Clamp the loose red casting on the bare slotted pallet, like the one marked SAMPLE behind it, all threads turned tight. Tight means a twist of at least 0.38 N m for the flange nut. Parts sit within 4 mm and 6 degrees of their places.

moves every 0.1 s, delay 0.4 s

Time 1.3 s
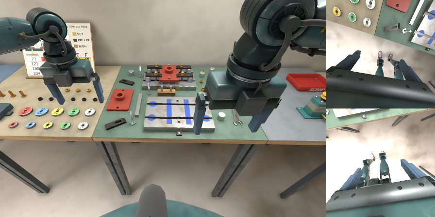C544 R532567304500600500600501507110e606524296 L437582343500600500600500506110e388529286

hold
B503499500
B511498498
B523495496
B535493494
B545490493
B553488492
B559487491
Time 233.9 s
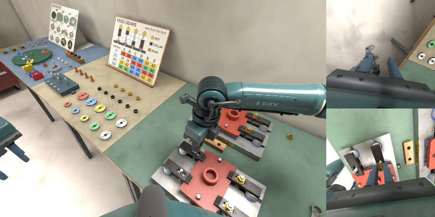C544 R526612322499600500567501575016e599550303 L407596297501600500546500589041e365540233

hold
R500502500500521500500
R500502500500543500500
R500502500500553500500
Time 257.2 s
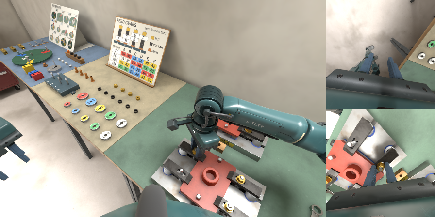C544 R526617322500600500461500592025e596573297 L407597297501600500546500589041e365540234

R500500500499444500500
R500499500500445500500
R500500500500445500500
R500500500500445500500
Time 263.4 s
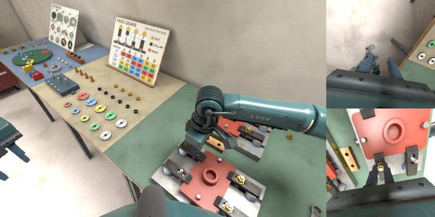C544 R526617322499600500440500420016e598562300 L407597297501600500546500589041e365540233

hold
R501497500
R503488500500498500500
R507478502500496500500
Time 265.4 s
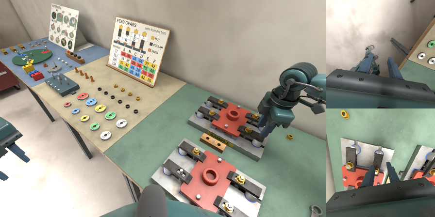C544 R586610339499600500483500402033e625550274 L407597297501600500546500589041e365540234

R548520514500488499500
R545525512500489499500
R531529508500492500500
R517527505500495500500
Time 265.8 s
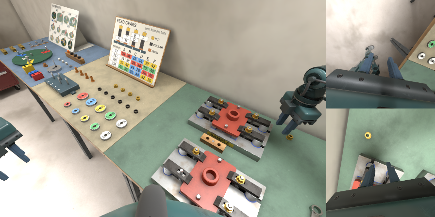C544 R609615345499600500501500400033e626550273 L407597297501600500546500589041e365540234

R507518502
hold
hold
hold
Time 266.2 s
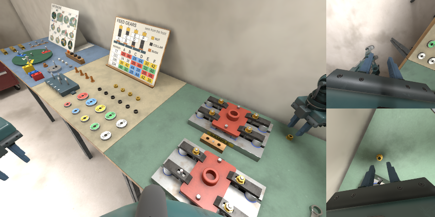C544 R627625351499600500515500401033e622553277 L407597297501600500546500589041e365540233

hold
hold
hold
R500507500500496500500
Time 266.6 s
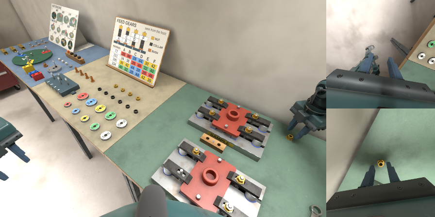C544 R629629351499600500517500402033e621555279 L407597297501600500546500589041e365540234

R500514500501493500500
R500515499500494500500
R500511500
R500506500
hold
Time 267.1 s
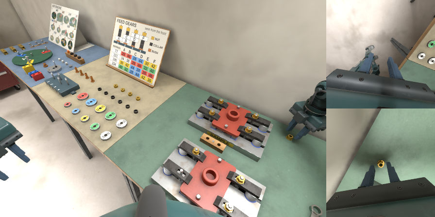C544 R629631351499600500521500402033e621556279 L407597297501600500546500589041e365540234

R499500500
R499500500501500500474
hold
hold
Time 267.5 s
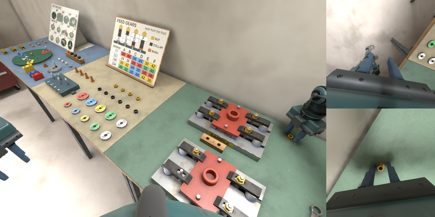C544 R629635351499600500524500403033e620558280 L407597297501600500546500589041e365540234

hold
hold
hold
hold
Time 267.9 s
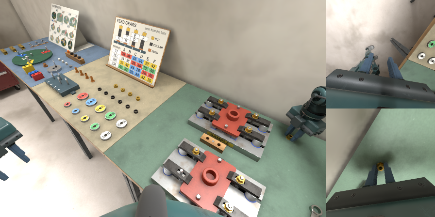C544 R628635351499600501524501403017e620558279 L407597297501600500546500589041e365540234

hold
R500489500
R498477499500499500500
R488469496500493500500
R475469491500485500500
R463472486499477500500
R455476482499472500500
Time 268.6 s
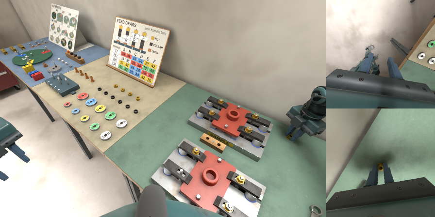C544 R628634351499600501524501403016e620557279 L407597297501600500546500589041e365540233

R451480481499470500500
R449483480499469500500
R448485480499469501500
R448486481499469501500
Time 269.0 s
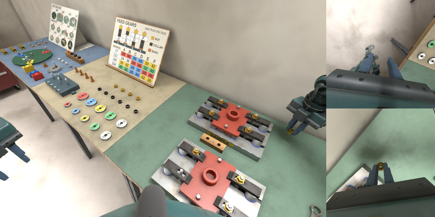C544 R619621347500600501543501410016e625551273 L407597297501600500546500589041e365540234

R448487481499468501500
R448487481500468501500e496498509
R447488480500468500500e495498512
R448489480499469500500
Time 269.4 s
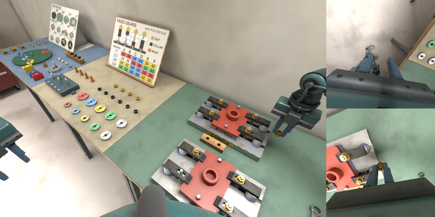C544 R601614340500600501574500433016e627549269 L407597297501600500546500589041e365540234

R448489480499469500500
R448489480499468501500
R448490480499468501500
R447491480500468501500
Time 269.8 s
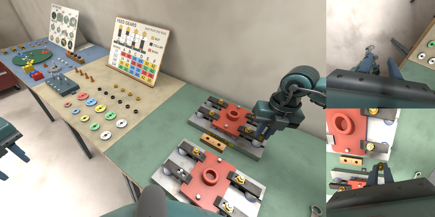C544 R576608330500600501598500480016e626548273 L407597297501600500546500589041e365540234

R447492480500468500500
R447492480500469500500e468502535
R447494480499468501500e463501535
R447496480499468501500
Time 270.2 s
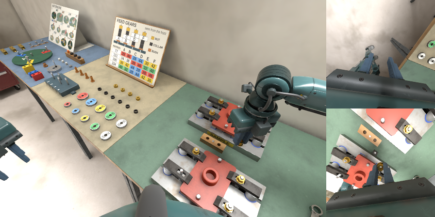C544 R554603321500600500596501527016e619550283 L407597297501600500546500589041e365540234

R449501480500469501500
R453506481500471500500
R468513487500481500500
R484516494500491501500
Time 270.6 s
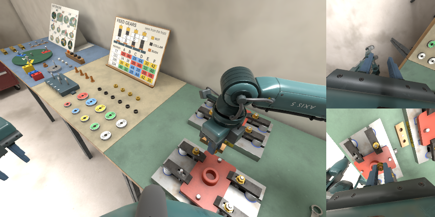C544 R532600312500600500573501568016e606551297 L407597297501600500546500589041e365540234

R495512498499497501500
hold
R500500500500500500500
hold
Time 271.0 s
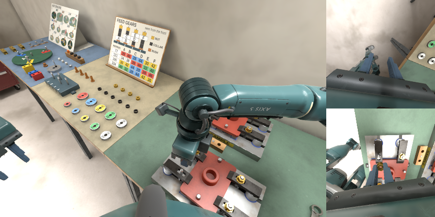C544 R514602304500600500542500591016e589554308 L408597297501600500546500589041e365540234

hold
hold
hold
R500510500
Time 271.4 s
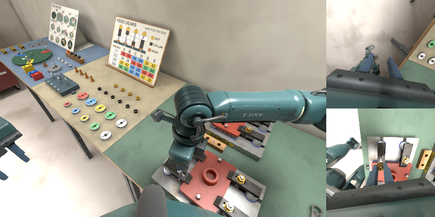C544 R512605303499600499539501592016e588556308 L408597297501600500546500589041e365540234

R501518500
R501519501
R501514501
R500512500
R500510500
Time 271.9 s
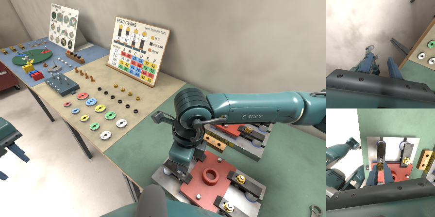C544 R512608303499600499539501592016e588556308 L407597297501600500546500589041e365540234

R500509500
R500507500
R500504500
hold
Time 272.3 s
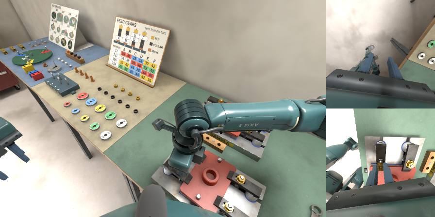C544 R512614304499600499539501592016e588559307 L407597297501600500546500589041e365540234

hold
R500501500500522500500
R500502500500543500500
R500502500500553500500
R501502500500554500500
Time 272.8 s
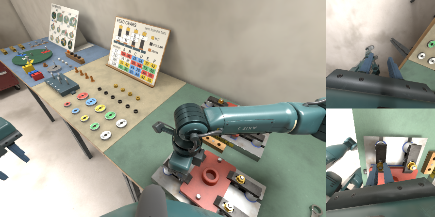C544 R512616304499600499539501592016e588561306 L407597297501600500546500589041e365540234

R501501500500554500500
R501501500499554500500
R500501500499554499500
R500501500500554499500
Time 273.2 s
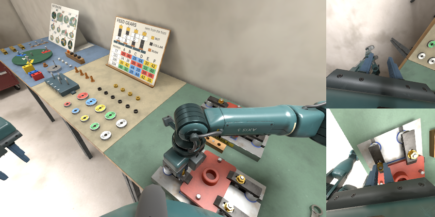C544 R512616304499600499578501563016e588563305 L407597297501600500546500589041e365540234

R500501499500554500500
R500501499500554500500
R500501500500555500500
R500501500500554500500e500503498
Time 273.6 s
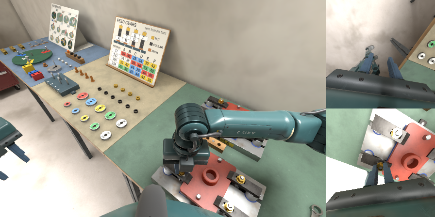C544 R512616304499600499599501490016e588568304 L407597297501600500546500589041e365540234

R500501500500554500500
R500501500500554500500e501501499
R500501500500554500500e501500500
R500501500500554500500e501500500
